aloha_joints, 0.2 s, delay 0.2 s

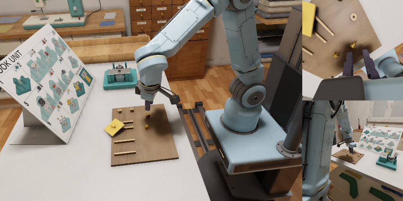R joints -5 15 17 109 -37 70 37, 478 107 66, 5 -19 -98, -42 -89 15, 23. Torso joints 327. Camera 533 727 542, -8 -81 -59, -99 12 -3
[-0.088, 0.267, 0.301, 1.895, -0.653, 1.216, 0.648, 0.31, 0.327]

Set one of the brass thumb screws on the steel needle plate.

[-0.277, 0.301, 0.188, 1.868, -0.817, 1.286, 1.344, 0.31, 0.327]
